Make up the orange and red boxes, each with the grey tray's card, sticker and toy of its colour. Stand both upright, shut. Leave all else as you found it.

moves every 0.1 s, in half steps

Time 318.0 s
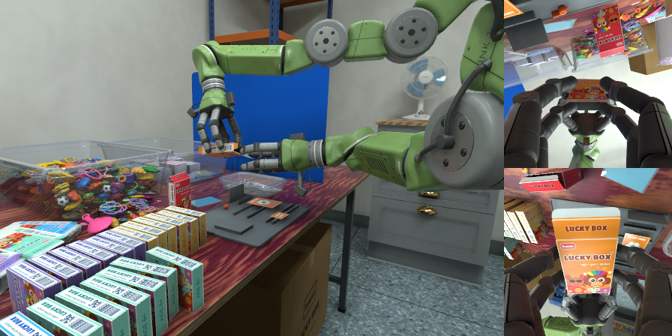C512 R484528438517590460546528584059t518462646i518537646m482537646r482463647e547465441 L501533427411517542454471416026t519521646i518479647m482478647r482522647e563509325

L504482504
L504480506
L502484504
L502490502
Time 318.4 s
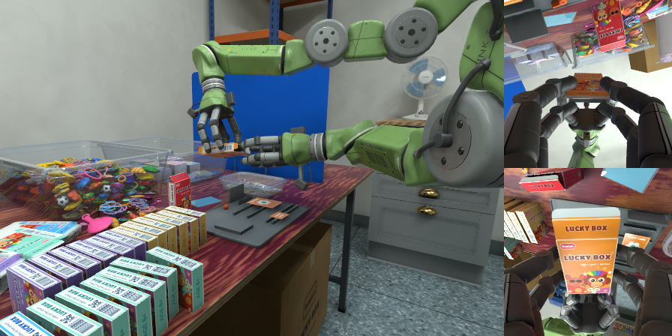C512 R484528438517590460546528584059t518462646i518537646m482537646r482463647e547465441 L502529428411517542454471416026t519521646i518479647m482478647r482522647e563509325

hold
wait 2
Lt500506500i500494500m500495500r500505500
L500498500t500511500i500488500m500489500r500511500
Lt500516500i500484500m500484500r500516500
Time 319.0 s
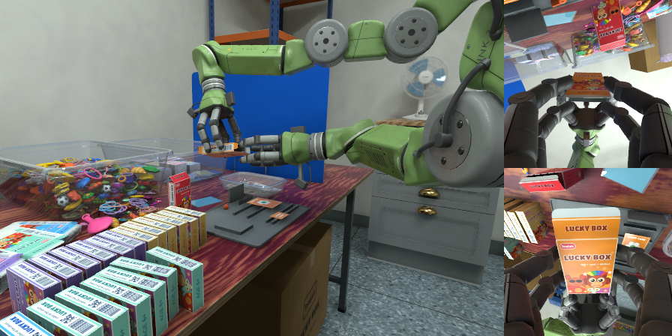C512 R484528438517590460546528584059t518462646i518537646m482537646r482463647e547465441 L501529428411517542454471416041t519529647i518472647m482472647r482528647e563509326

Lt500515500i500484500m500484500r500516500
hold
hold
Li500497500
hold
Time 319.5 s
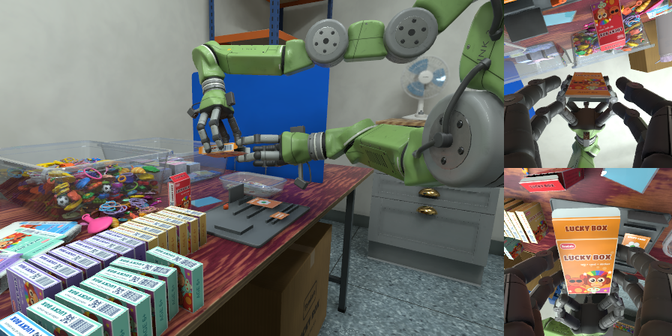C512 R484528438517590460546528584059t518462646i518537646m482537646r482463647e547465441 L501529428411517542454471416067t519541647i518458647m482459647r482542647e563509326

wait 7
L500500500
L498502502
L496502502
L494500504
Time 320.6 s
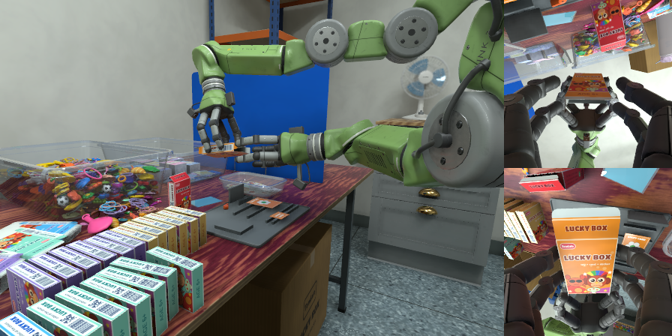C512 R484528438517590460546528584059t518462646i518537646m482537646r482463647e547465441 L501529429411517542454471416067t519541647i518458647m482459647r482542647e563509326

L492500504
L492502504
L494502502
hold
